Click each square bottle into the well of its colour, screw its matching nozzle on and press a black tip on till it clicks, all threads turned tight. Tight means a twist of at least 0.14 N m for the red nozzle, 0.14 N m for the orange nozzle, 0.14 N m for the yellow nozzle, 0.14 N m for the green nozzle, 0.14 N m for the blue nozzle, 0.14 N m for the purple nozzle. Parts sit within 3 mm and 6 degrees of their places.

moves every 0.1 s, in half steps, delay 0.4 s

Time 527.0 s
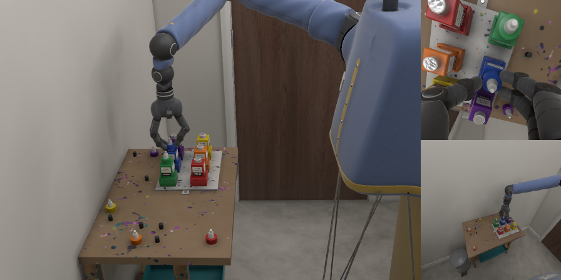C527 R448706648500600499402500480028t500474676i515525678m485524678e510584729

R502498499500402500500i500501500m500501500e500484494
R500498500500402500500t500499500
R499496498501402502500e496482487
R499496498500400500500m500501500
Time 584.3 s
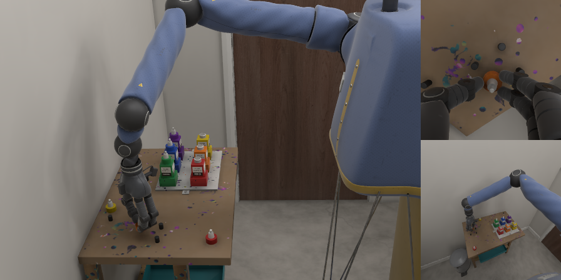C527 R432722559499600500577501436023t500477675i515523677m485522677e475579646

R547468594502416499500
R548466596501414497500
R549466593501414497500
R549468591499414498500e549446568
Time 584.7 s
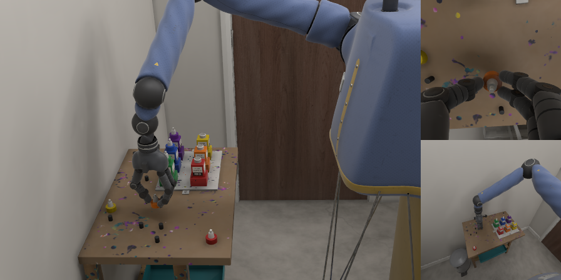C527 R442715579499600500600501493023t500477675i515523677m485522677e482566664

R547468594500414500500
R547466594502416499500
R550470595502416499500
R549474593501414497500e559460565
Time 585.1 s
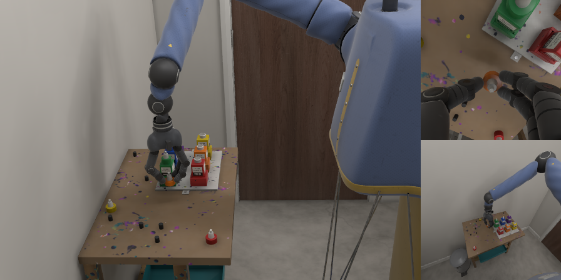C527 R451710597500600500589501546023t500477675i515523677m485522677e489558677

R547478594501412497500e560462562
R547480592502414499500e562472568
R545484586502422499500e556514595
R539490576502430499500e550552614
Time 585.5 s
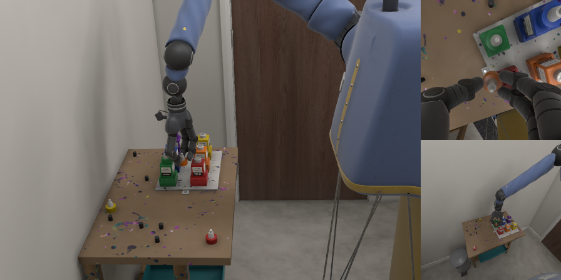C527 R462703620499600499538501592023t500477675i515523677m485522677e505545695

R528504554500450500500e533566594
R516514530502470499500e512562563
R507516508502486499500e497552535
R502512499e494540521
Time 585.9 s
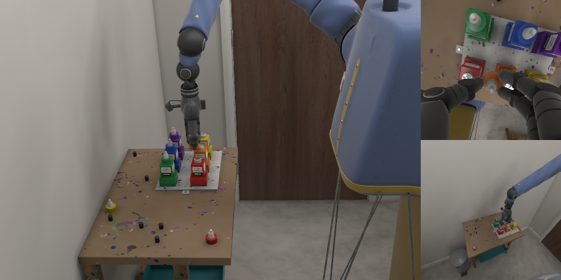C527 R472699639500600500479500598023t500477675i515523677m485522677e518546715

R503506497e497524511
hold
hold
hold
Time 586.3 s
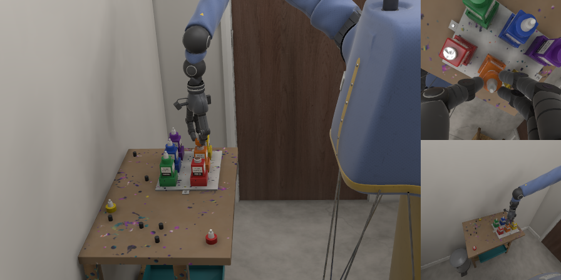C527 R475703645500600499460501592023t500477675i515523677m485522677e519556724

Re501512508
R499500496e499524515
R499502498e497534516
R501504497e497534518
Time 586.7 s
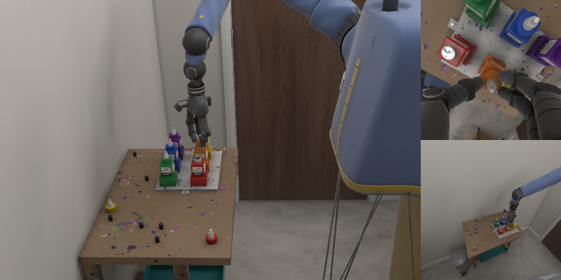C527 R475703645500600500460500592023t500477675i515523677m485522677e519557724

R503506497e499532517
R503508497500504500500e497540518
R501508497500526500500e500564532
R501510497500552500500e498576534
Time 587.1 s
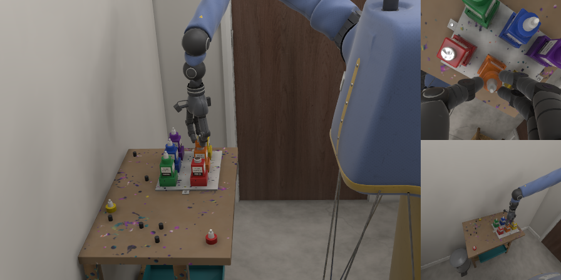C527 R475704645500600500460500592023t500477675i515523677m485522677e519560726

R502510499500576500500m500488496
R501510497502592499500
R501510497502598499500e495522504
R499508498500600500500e500520506
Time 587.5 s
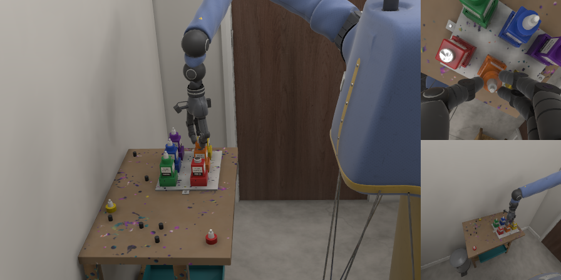C527 R475705645500600499472500596023t500477675i515522677m485522677e518572732

R500508500500600500500e501520508
R500508500500600500500e501522508
R500508500500600500500e500518506
R502508499500600500500
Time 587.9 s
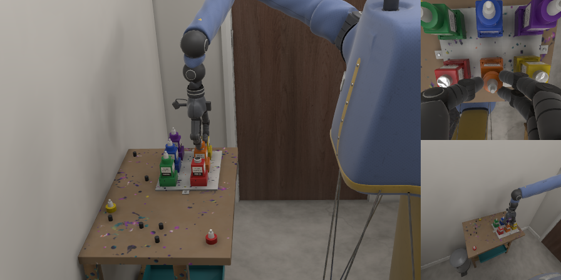C527 R474705645500600500536500593023t500477675i515523677m485522677e518576733

R502508499500598500500
R502510499500596500500e498508501
R502508499502596499500e497498497
R502508499501598497500e498506501
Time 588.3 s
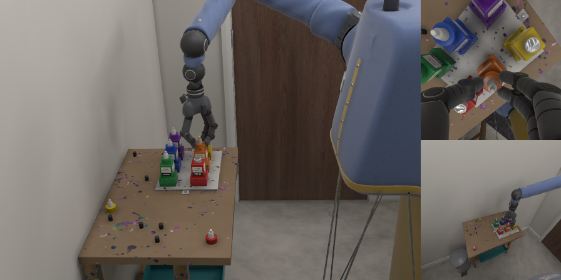C527 R474705645500600500589501546023t500477675i515522677m485522677e518578734

R502508499499598498500e503518510
R503508501500598500500e504518511
R503508501500600500500e503520510
R502508499500600500500e499522504
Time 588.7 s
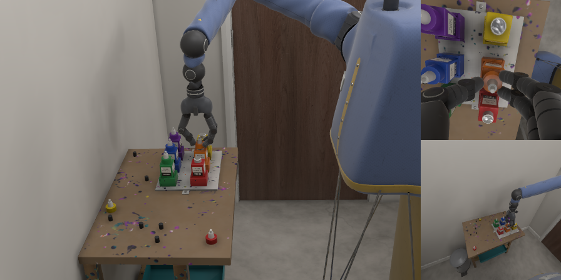C527 R474705646500600500598500479023t500477675i515522677m485522677e518578734

R502508499500600500500e499522504
R504508499500600500500e503520510
R504508499500600500500e502518508
R504508499500600500500e502518508
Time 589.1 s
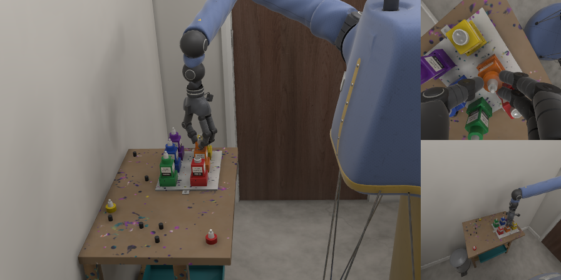C527 R474705646500600500567500426023t500477675i515523677m485522677e519580735

R504508499500598500500e503520510
R503508497500598500500e500522506
R503508497500600500500e500520506
R503508497500600500500e499518504
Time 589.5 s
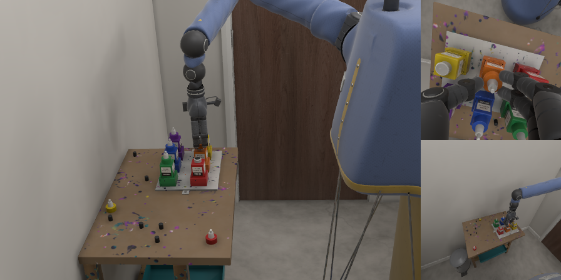C527 R475705646500600500492500400023t500477675i515523677m485522677e519583737

R501508497500594500500e502518508
R501508497500584500500e502516508
R501508497500554500500e502514506
R502508499500522500500e501512504
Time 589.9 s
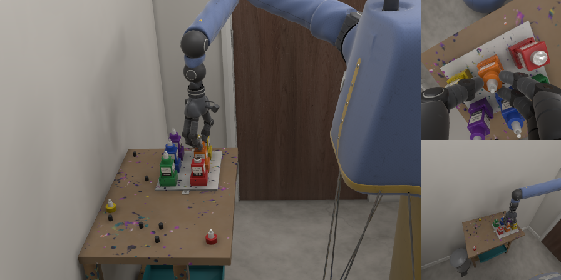C527 R475706646500600500429500430023t500477675i515523677m485522677e519585737

Re504508507
hold
Rt500511497i500490498m500491498
R501506497t500504499i500496499m500496499e501498502
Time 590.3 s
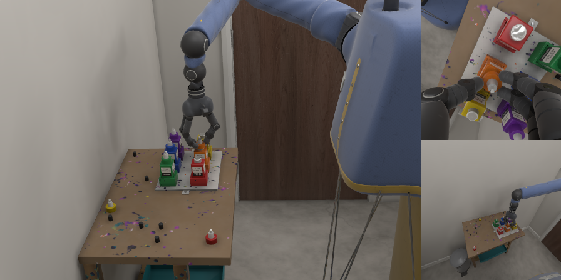C527 R475706646500600500404500471023t500476675i515522677m485522677e519587737

R501502497t500499500i500501500m500501500e502484499
R501500497500490500500t500498500i500502500m500502500e503472495
R502496499500478500500t500498500i500503500m500503500e503478495
R502496499500464500500m500502500
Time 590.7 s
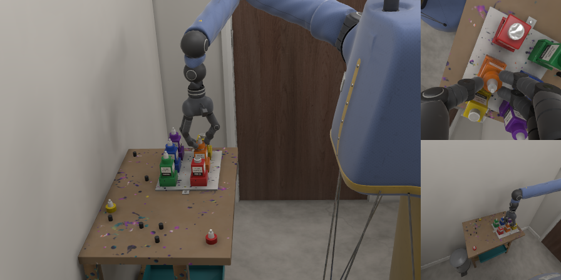C527 R475706646500600500404500472024t500476675i515523677m485522677e519586737

R500496500500450500500
R500498500500432500500e502494499
R499498498500414500500
R501496497500406500500e501492497
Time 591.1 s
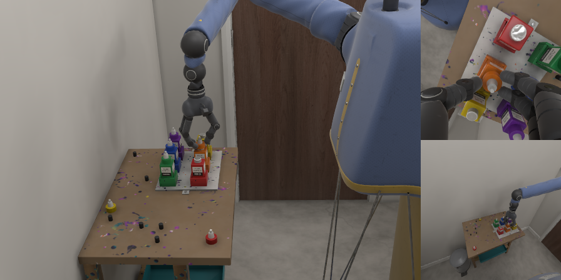C527 R475706646500600500406500465028t500474676i515525677m485524677e519581736

R501498497500404500500i500499500
R499498498501404502500e501490497
R499498498501404502500i500501500m500501500
R499496496500404500500t500499500i500501500e501506502
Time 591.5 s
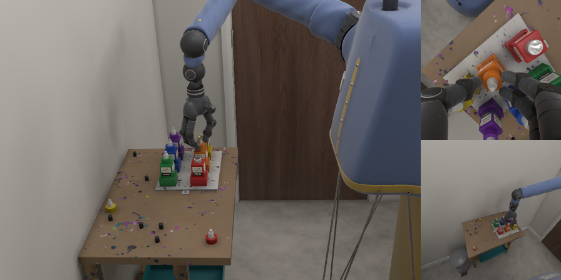C527 R475706646501600500440500420030t500473676i515526677m485525677e519579735

R501498496500406500500
R501498497500406500500m500501500
R501496497500406500500t500498501i500501501m500502501e499494498
R501496496500404500500
